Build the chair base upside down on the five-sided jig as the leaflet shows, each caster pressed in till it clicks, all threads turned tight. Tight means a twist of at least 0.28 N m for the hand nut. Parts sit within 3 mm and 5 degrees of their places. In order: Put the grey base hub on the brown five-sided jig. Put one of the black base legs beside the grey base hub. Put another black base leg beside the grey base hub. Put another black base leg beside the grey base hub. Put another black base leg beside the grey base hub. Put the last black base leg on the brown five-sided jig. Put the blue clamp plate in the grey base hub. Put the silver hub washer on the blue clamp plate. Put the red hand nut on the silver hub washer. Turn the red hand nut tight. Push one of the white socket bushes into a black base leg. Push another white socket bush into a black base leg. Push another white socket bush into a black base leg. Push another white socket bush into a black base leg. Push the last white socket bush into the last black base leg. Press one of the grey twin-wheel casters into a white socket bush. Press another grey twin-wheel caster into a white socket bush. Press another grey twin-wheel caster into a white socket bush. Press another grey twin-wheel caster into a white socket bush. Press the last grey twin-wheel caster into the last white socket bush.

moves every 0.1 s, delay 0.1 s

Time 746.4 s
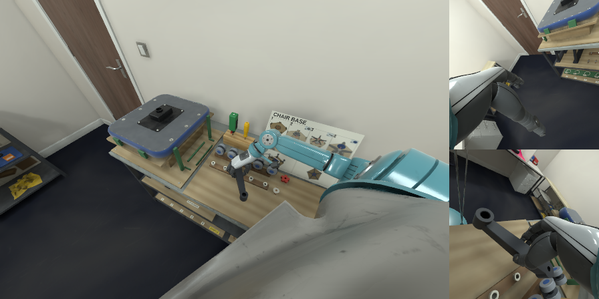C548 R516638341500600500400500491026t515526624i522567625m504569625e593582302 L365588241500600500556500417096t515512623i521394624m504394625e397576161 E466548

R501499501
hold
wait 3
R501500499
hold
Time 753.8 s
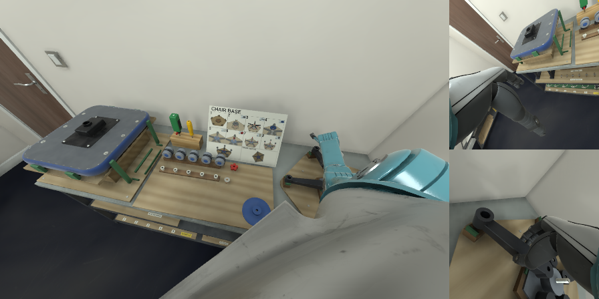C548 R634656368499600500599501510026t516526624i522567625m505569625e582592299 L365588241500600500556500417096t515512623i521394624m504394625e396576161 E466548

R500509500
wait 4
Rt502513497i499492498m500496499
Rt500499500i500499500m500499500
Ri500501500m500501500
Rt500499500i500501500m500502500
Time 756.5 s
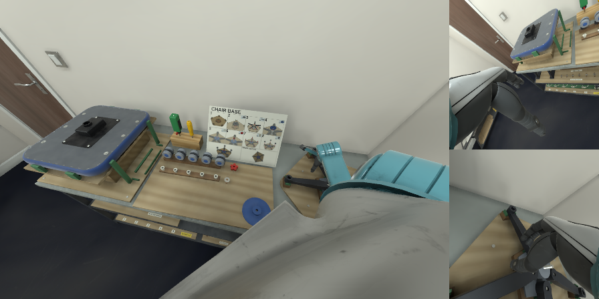C548 R610646354500600500578501562050t515514624i521579625m504579625e584600269 L365588241500600500556500417096t515512623i521394624m504394625e397576161 E466548

R447501469499464501500e512488453
R447501470500464501500e514483459
R447502470500464501500e516480465
R447503469500464501500e519477472
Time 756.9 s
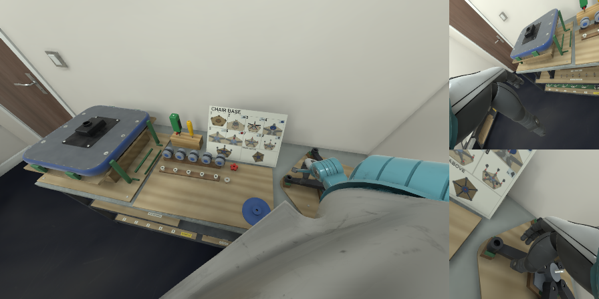C548 R590646343500600499543501590050t515514624i521579625m504579625e589596249 L365588241500600500556500417096t515512623i521394624m504394625e397576161 E466548

R447505469500464501500
R447505470500464501500
R447505470500464501500
R447505469500463501500
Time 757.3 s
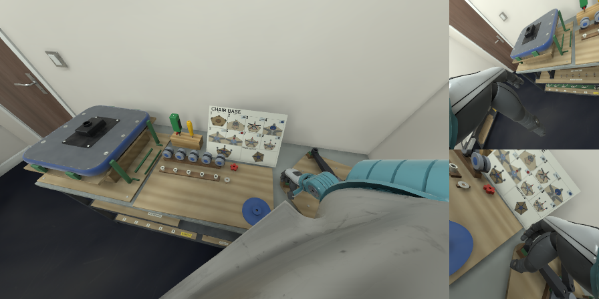C548 R565647329501600500485500599050t515514624i521579625m504579625e596587240 L365588241500600500556500417096t515512623i521394624m504394625e397576161 E466548

R447505469500464501500
R448506470499465501500
R454505474499469501500
R465505480500475501500
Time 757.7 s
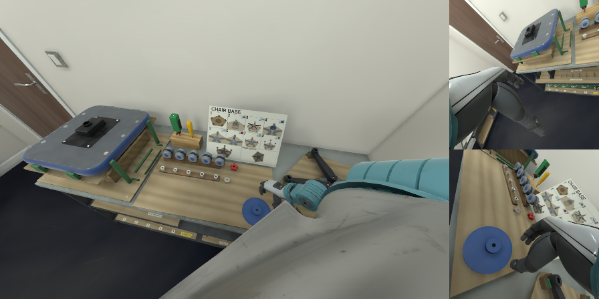C548 R543649316501600500439501579050t515514624i521579625m504579625e604581245 L365588241500600500556500417096t515512623i521394624m504394625e397576161 E466548

R478503486500484501500
R490502494
R498501499499498501500
hold
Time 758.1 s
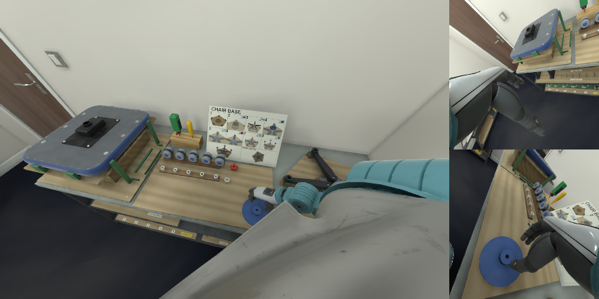C548 R535650311500600500425500566050t515514624i521579625m504579625e607580252 L365588241500600500556500417096t515512623i521394624m504394625e397576161 E466548

R501500500500500500500
R500500500
hold
R500506500
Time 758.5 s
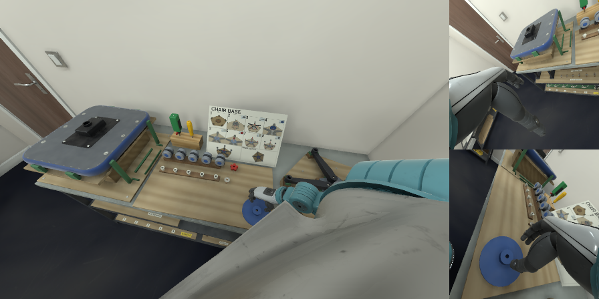C548 R535650311500600500425500566050t515514624i521579625m504579625e607580253 L365588241500600500556500417096t515512623i521394624m504394625e397576161 E466548

R500516500
R499525500
R499532499
R500531500
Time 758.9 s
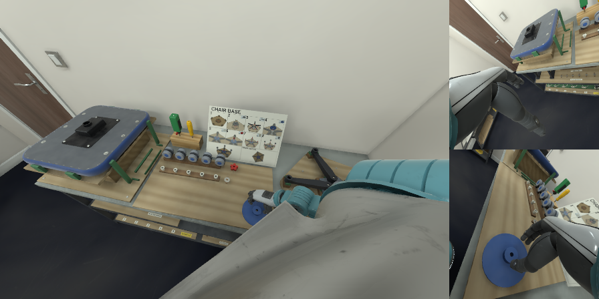C548 R535658311500600500425500566050t515514624i521579625m504579625e605582253 L365588241500600500556500417096t515512623i521394624m504394625e397576161 E466548

R500525500
R500515500
R500507499
hold
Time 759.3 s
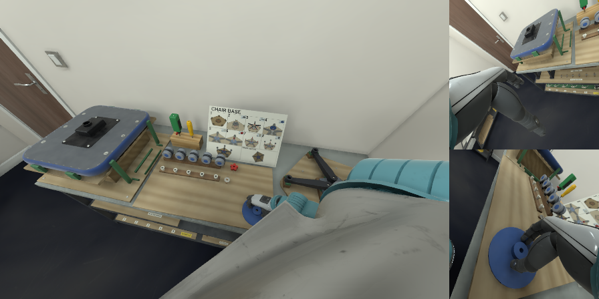C548 R535667311500600500425500566050t515514624i521579625m504579625e602586254 L365588241500600500556500417096t515512623i521394624m504394625e397576161 E466548

R500500500500500499500
hold
hold
hold
Ri501500500
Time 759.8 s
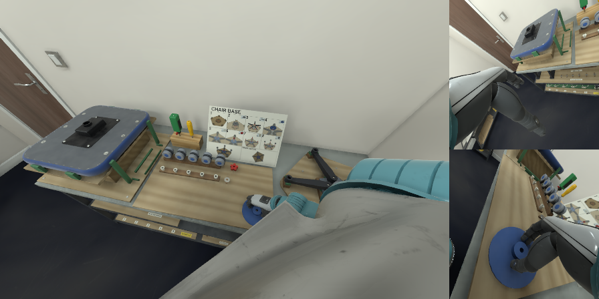C548 R535667311500600500425500566050t515514624i521580625m504579625e602586253 L365588241500600500556500417096t515512623i521394624m504394625e397576161 E466548

hold
R501501500
hold
Ri500499500
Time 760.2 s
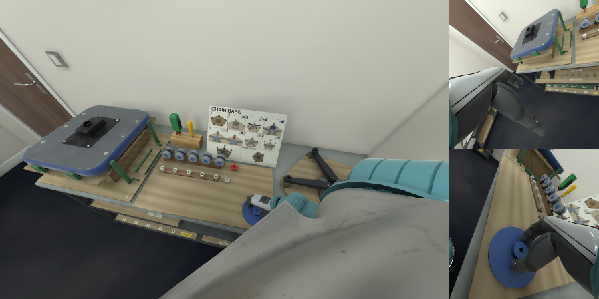C548 R535667311500600500425500566050t515514624i522579625m504579625e602586253 L365588241500600500556500417096t515512623i521394624m504394625e397576161 E466548

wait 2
Rt500506500i499495500m500495500
Rt500511500i499489500m500489500
Rt500512500i500488500m500488500
Rt501504500i500498500m500501500
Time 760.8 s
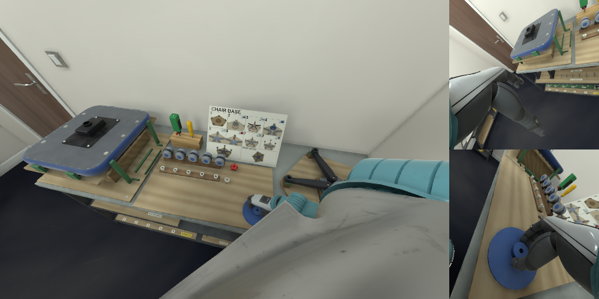C548 R535667311500600500425500566038t515519624i521573625m504572625e602586254 L365588241500600500556500417096t515512623i521394624m504394625e397576161 E466548

Rt501512497i500496498m500501499
Rt502521494i499491497m501498498
R502495501t502522494i499487497m500495498
R505485501t501516496m500493498
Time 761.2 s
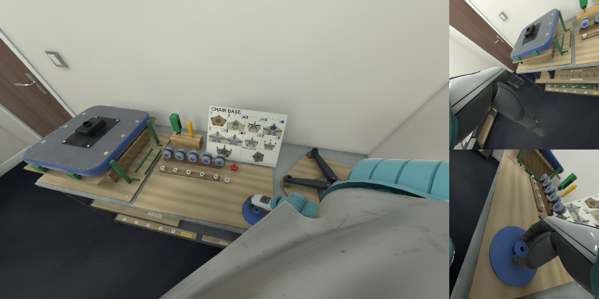C548 R536667311500600500425500566032t515525624i521572625m504573625e602586253 L365588241500600500556500417096t515512623i521394624m504394625e397576161 E466548

R516476504500501500500t501514497
R532472508500503500500
R545471511500505500500t502518496i500486497m501493499
R552474513500505500500t502521494i500485496
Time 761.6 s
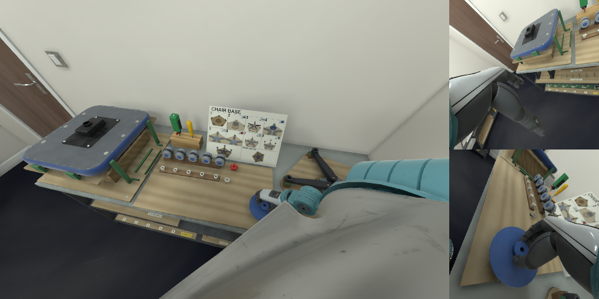C548 R545657313501600500427501568032t515524624i521571625m504571624e609578254 L365588241500600500556500417096t515512623i521394624m504394625e397576161 E466548

R551478513501505500500t502524493i500484496m501492498
R545483512500505500500e512470495
R542487510500504499500t502525492i499483495m500490497e499493475
R545487510500504499500e493504467
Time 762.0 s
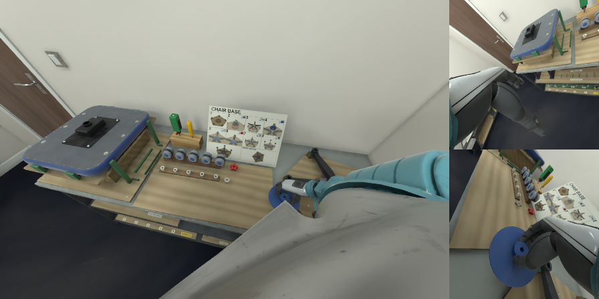C548 R566648319500600500432500573032t514524624i522570625m505571625e619560256 L365588241500600500556500417096t515512623i521394624m504394625e397576161 E466548

R552486511500505500500e492505471
R557486514500506500500e490510477
R559486515500506500500e486520482
R559488514500506500500e483529490
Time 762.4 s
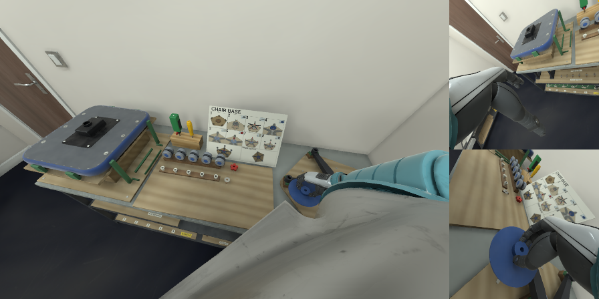C548 R588642324501600500438501578031t514524624i522570625m504571625e616562244 L365588241500600500556500417096t515512623i521394624m504394625e397576161 E466548

R559489514500506499500e483532501
R560492514500506499500t504525492e486530512
R560494514500506499500e495518522
R558498514500506499500
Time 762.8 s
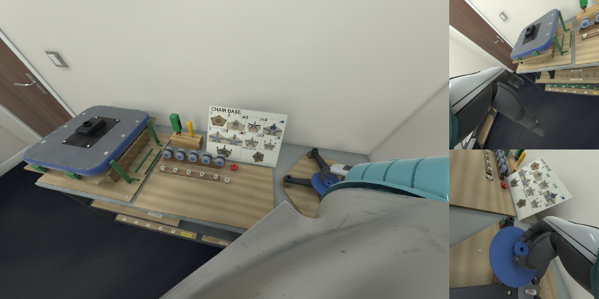C548 R614638330500600500445500583031t515524624i522570625m504571625e609574244 L365588241500600500556500417096t515512623i521394624m504394625e397576161 E466548

R556502515500505499500
R545508512500504499500
R530512508500503499500
R515511504
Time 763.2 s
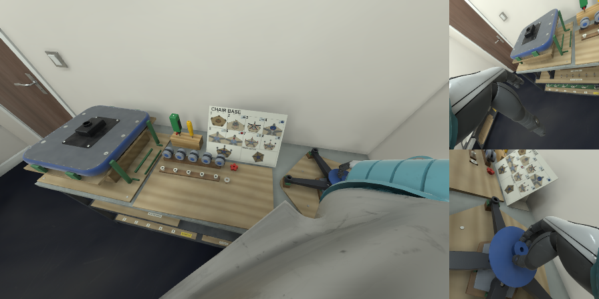C548 R634640334499600500450499587031t516524624i522570625m504571625e611575257 L364588241500600500556500417096t515512623i521394624m504394625e397576161 E466548

R506506502
R501501501
hold
hold
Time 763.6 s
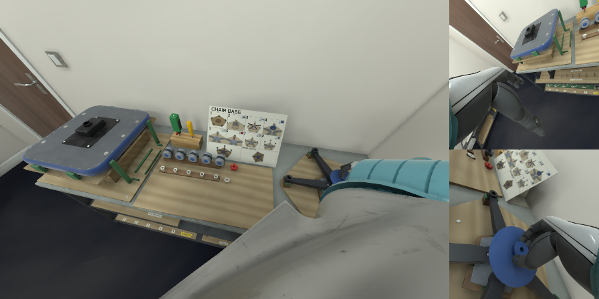C548 R637642335500600500451500587031t516524624i522570625m504571625e611576261 L365588241500600500556500417096t515512623i521394624m504394625e397576161 E466548

R500502499499501499500
R500504499
R499505499
R499505500
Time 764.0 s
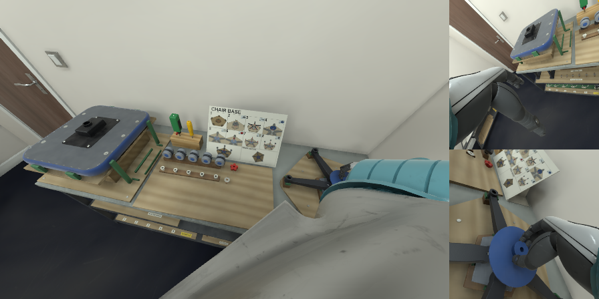C548 R637643335501600499452501588031t516524624i522570625m504571625e611576261 L365588241500600500556500417096t515512623i521394624m504394625e397576161 E466548

R500508500
R501512500
R500514500
R500514500t502525492
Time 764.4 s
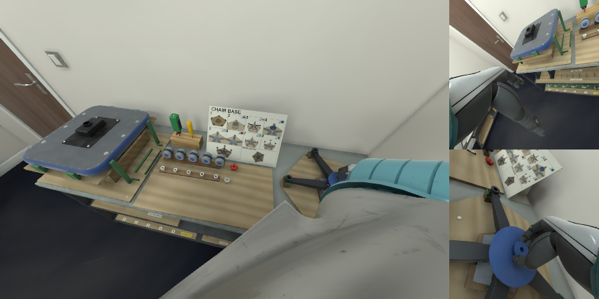C548 R637647335501600499452501588031t516524624i522570625m504571625e610578262 L365588241500600500556500417096t515512623i521394624m504394625e397576161 E466548

R500513500
R500512500
R500508500
R500504500
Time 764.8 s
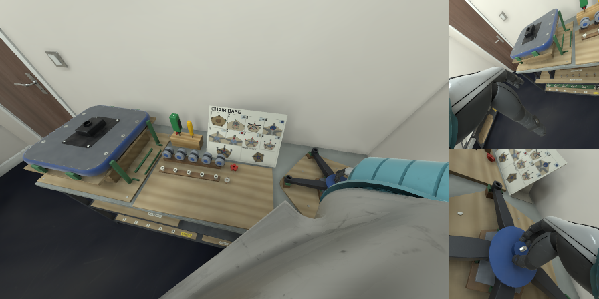C548 R637653335501600499452501588031t516524624i522570625m504571625e608580265 L365588241500600500556500417096t515512623i521394624m504394625e397576161 E466548

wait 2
Rt501518495i499488497m500493498
Rt500505499i500497499m500498499
Rt500499500i500501500m500501500
Rt500499500i500502500m500502500
Rt500499500i500502500m500502500
Rt500498500i500503500m500502500
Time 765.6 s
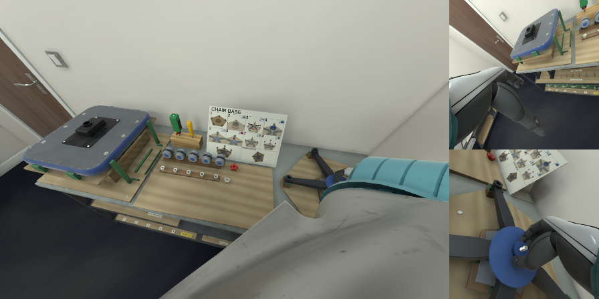C548 R637653335501600499452501588036t515521624i522572625m504572625e608580266 L365588241500600500556500417096t515512623i521394624m504394625e397576161 E466548

Rt500493500i500507500m500506500
Ri499508500m500506500
Rt500496500i499508500m500506500
Ri499506500m500504500
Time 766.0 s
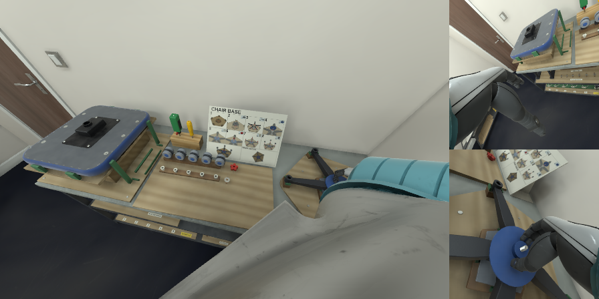C548 R637653335501600499452501587047t515515624i521578625m504578625e608580266 L365588241500600500556500417096t515512623i521394624m504394625e397576161 E466548

R500498500i499505501
R499487500i500503501
R496477501500499500500i500498500m500499500
R486477502i500495500
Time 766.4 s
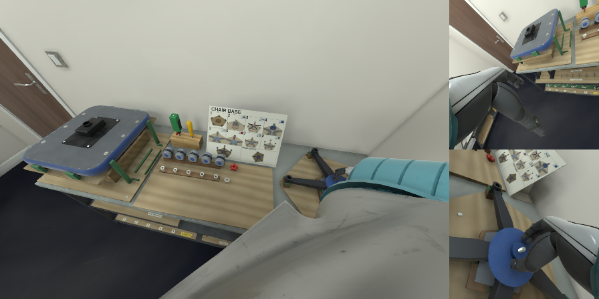C548 R637651335501600499452501588052t515515624i521584626m504581625e609579264 L365588241500600500556500417096t515512623i521394624m504394625e397576161 E466548

R472482504500498500500i500495500m500498500
R456488506500497500500
R443492507500496501500
R437496508500495501500e496503487
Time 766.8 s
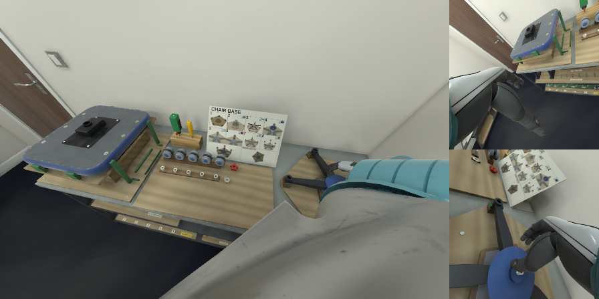C548 R622643337502600499448502586048t515515624i521578625m504579625e609578256 L365588241500600500556500417096t515512623i521394624m504394625e397576161 E466548

R435499508500495501500
R436501508500495501500
R436502509501495501500
R436503509500495501500
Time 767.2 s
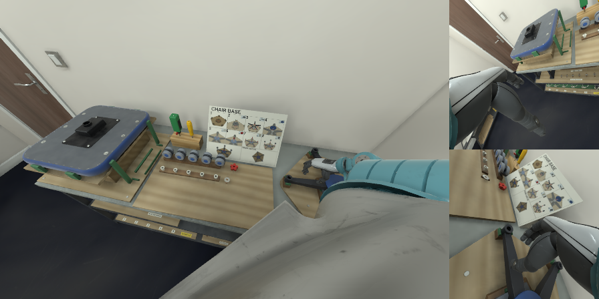C548 R595642340501600499442502582048t515515624i521578626m504579625e607580253 L365588241500600500556500417096t515512623i521394624m504394625e397576161 E466548

R435504508500495501500
R436505508500495500500
R436505508500495500500
R436505509500495501500e477523519
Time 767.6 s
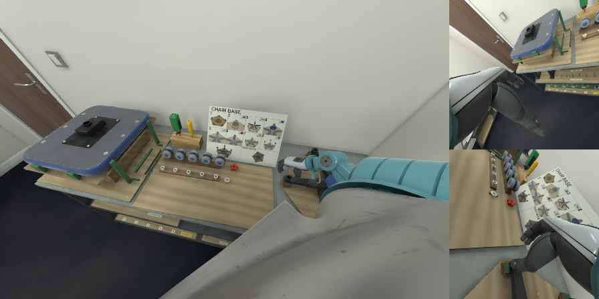C548 R571644343501600499437502578048t515515624i521578626m504579625e603586258 L365588241500600500556500417096t515512623i521394624m504394625e397576161 E466548

R436506508500496501500
R436507508501496501500
R436507508501495501500
R437507508500495500500
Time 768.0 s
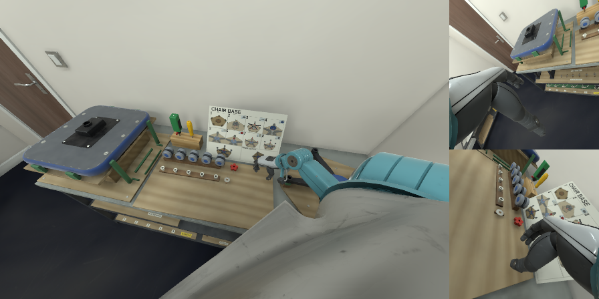C548 R541647347501600500432501573048t515515624i521578626m504579625e592596266 L365588241500600500556500417096t515512623i521394624m504394625e397576161 E466548

R437507508500495500500
R438507508500495501500
R442507507500496501500
R453506506500497500500
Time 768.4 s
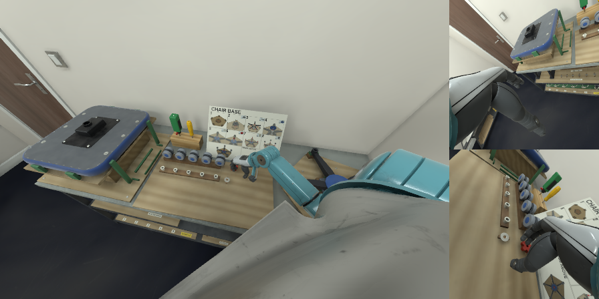C548 R514650351501600499427501568048t515515624i521578626m504579625e576603277 L365588241500600500556500417096t515512623i521394624m504394625e397576161 E466548

R466504504500497500500e473506509
R483502502
R495501500
hold
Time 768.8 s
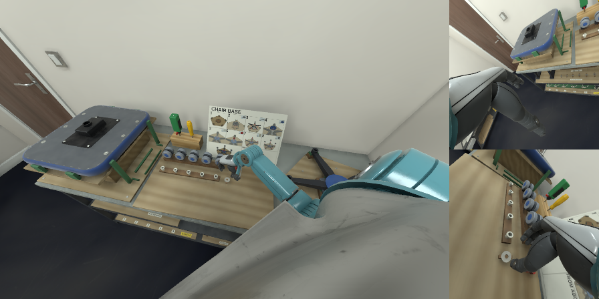C548 R502652352501600499425501566048t515515624i521578626m504579625e565606282 L365588241500600500556500417096t515512623i521394624m504394625e397576161 E466548

hold
R501513498501500501500t500503500i500497500m500497500
R501525497t500505500i500496500m500499500
R501529497t501519497i500487498m500494499
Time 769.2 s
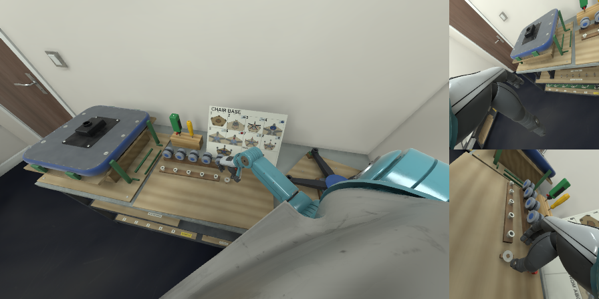C548 R502654352500600500425500566047t515516624i521578626m504578625e565606281 L365588241500600500556500417096t515512623i521394624m504394625e397576161 E466548

R500526499t500502500i500498500m500499500
R500522500t500497500i500502500
R500518501m500501501
R500511500
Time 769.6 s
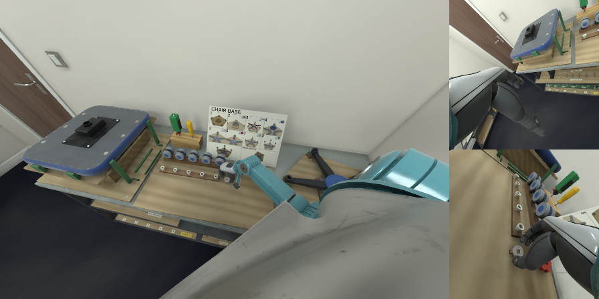C548 R502666352500600500425500566038t515521624i521573625m504575625e563606280 L365588241500600500556500417096t515512623i521394624m504394625e397576161 E466548

hold
hold
hold
Rt500505500i500495500m500494500
Rt500511500i500489500m500489500
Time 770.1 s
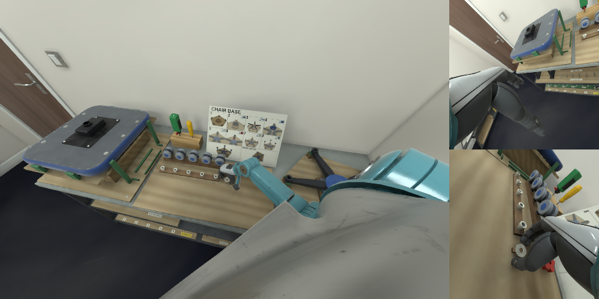C548 R502668352500600500425500566041t515519624i521575625m504575625e563607280 L365588241500600500556500417096t515512623i521394624m504394625e397576161 E466548

Rt500512500i500488500m500488500
Rt500509500i500495500m500495500
Rt500499500
Rt500503499i500497499m500499499
Rt500507498i500494498m500497498
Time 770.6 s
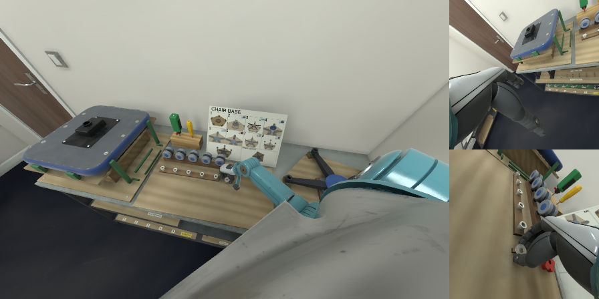C548 R502667352500600500425500566025t515527625i521566626m504566626e563607280 L365588241500600500556500417096t515512623i521394624m504394625e397576161 E466548

Rt501510497i500494498m500496498
R501494500
R501484500t501510498i500494499m501496499
R509477499
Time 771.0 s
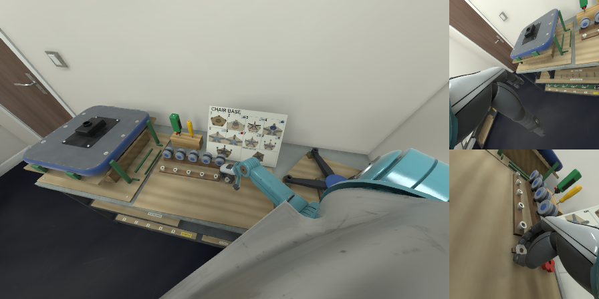C548 R502667351500600500425500566023t515527624i521565625m504566625e563607280 L365588241500600500556500417096t515512623i521394624m504394625e397576161 E466548

R522476497500502500500
R538478496500503501500
R551481494500504501500
R559484493500504500500e541486480
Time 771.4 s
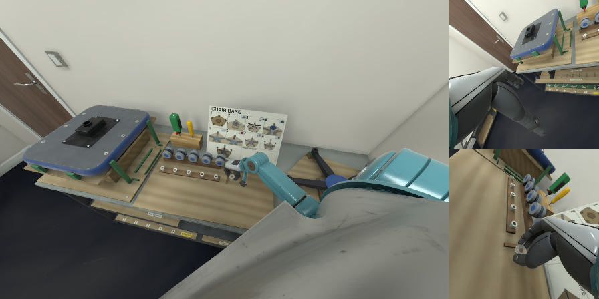C548 R508658351500600500426500567023t515527624i522564625m504566625e572605277 L365588241500600500556500417096t515512623i521394624m504394625e397576161 E466548

R562487493500505500500
R563489492500505500500
R563491492500504499500
R563492493500504499500
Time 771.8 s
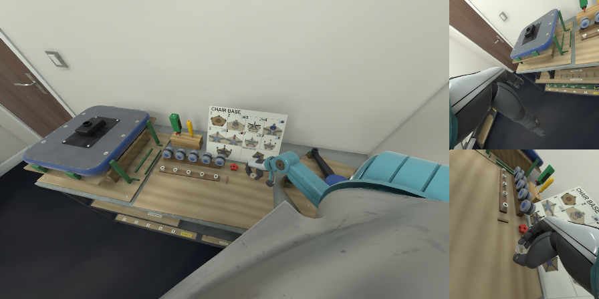C548 R533652348499600501430499572023t515527624i522564625m504566625e589597268 L365588241500600500556500417096t515512623i521394624m504394625e397576161 E466548

R564493493499505500500e528476480
R564494492499505500500
R564494492500505500500
R563495492500505499500
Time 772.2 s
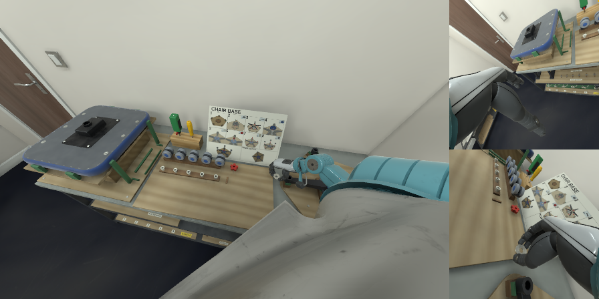C548 R564648344499600500436499577023t515527624i522564625m504566625e602587260 L365588241500600500556500417096t515512623i521394624m504394625e397576161 E466548

R564496493500505499500
R564496493500505500500
R564496492500505500500
R563497492500505499500
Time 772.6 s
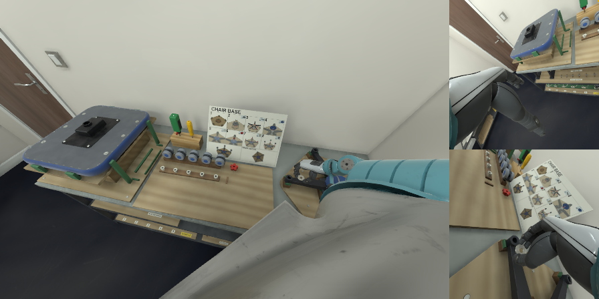C548 R588646341499600501441499581023t515527624i522564625m504566625e609578254 L365588241500600500556500417096t515512623i521394624m504394625e397576161 E466548

R563498492499505499500
R563499492499505500500
R562500492500504500500
R554501494500504499500
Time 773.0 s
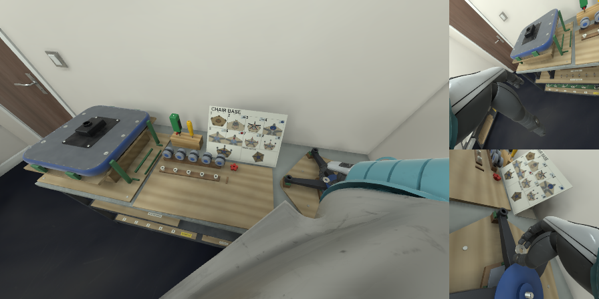C548 R618645337499600500448499585023t515527624i522564625m504566625e611575255 L365588241500600500556500417096t515512623i521394624m504394625e397576161 E466548

R541503495500503499500
R526504497500502499500t502510498i499494498
R512502499
hold
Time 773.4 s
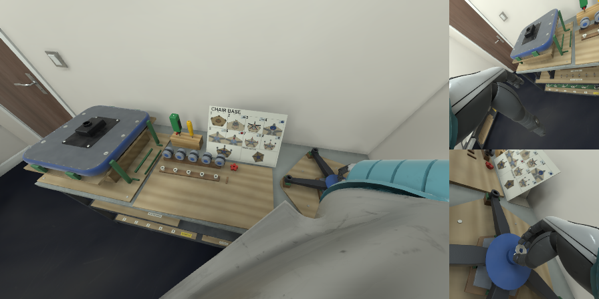C548 R636645335499600501451499587023t515527624i521564625m504566625e612575261 L365588241500600500556500417096t515512623i521394624m504394625e397576161 E466548

hold
hold
R498501500499500499500
R498502501
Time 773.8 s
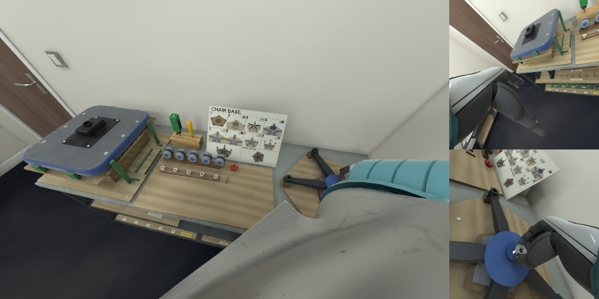C548 R637645335500600501452499587023t516527624i521564625m504565625e612575262 L365588241500600500556500417096t515512623i521394624m504394625e397576161 E466548

R498503501
R499504500
R500504500
R500504500
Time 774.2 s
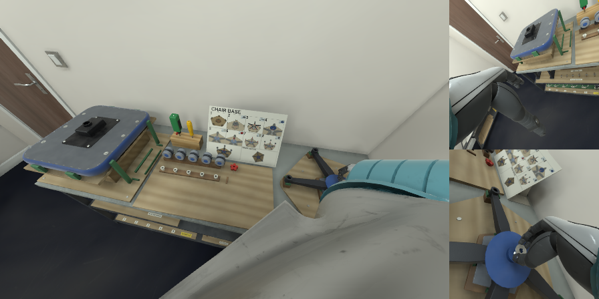C548 R636647335500600500452500587023t516527624i521564625m504565625e612575262 L365588241500600500556500417096t515512623i521394624m504394625e397576161 E466548

R500503500
R500503500
R500503500
R500503500
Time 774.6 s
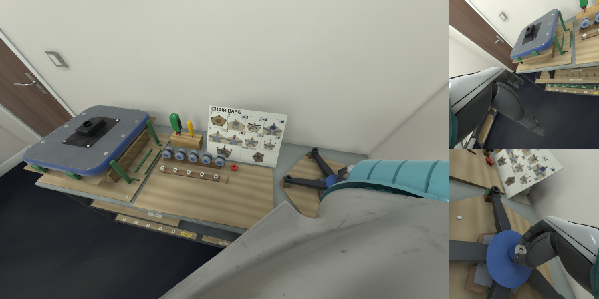C548 R636648335500600500452500587023t516527624i521564625m504565625e611576262 L365588241500600500556500417096t515512623i521394624m504394625e397576161 E466548

hold
hold
R500500500
Rt500510497
hold
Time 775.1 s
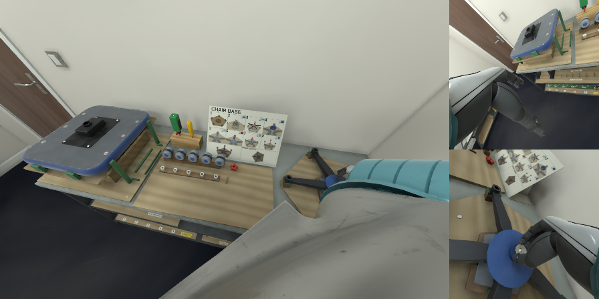C548 R636649335500600500452500587023t516527624i521564625m504565625e611576263 L365588241500600500556500417096t515512623i521394624m504394625e397576161 E466548

R500503500
R500505500
R500504500
hold
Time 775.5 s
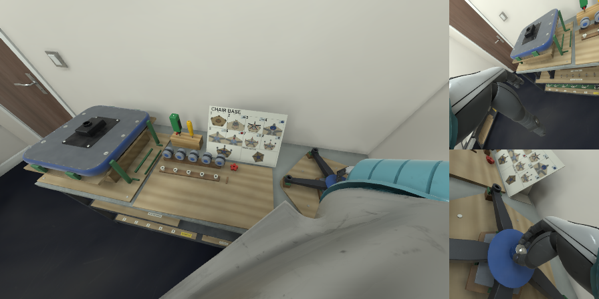C548 R636650335500600500452500587022t516527624i521564625m504565625e611577263 L365588241500600500556500417096t515512623i521394624m504394625e397576161 E466548

hold
Rt500505499i500497500m500498500
Rt500501500i500500501m500499500
Rt500499500i500501500m500501500
Rt500499500i500502500m500502500
Rt500498500i500503500m500503500
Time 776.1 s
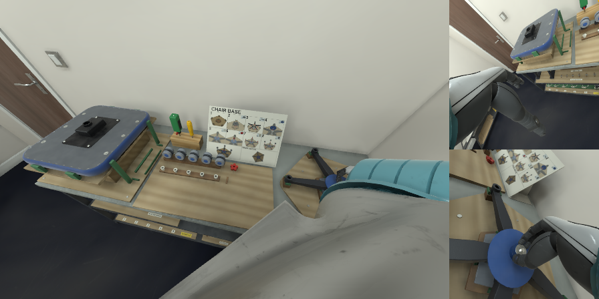C548 R636650335500600500452500587025t516525624i521565626m504566625e611577263 L365588241500600500556500417096t515512623i521394624m504394625e397576161 E466548

Rt500498500i500504500m500504500
Rt500491500i500512500m500511500
Rt500489500i500514500m500517500
Ri500510500m500517500
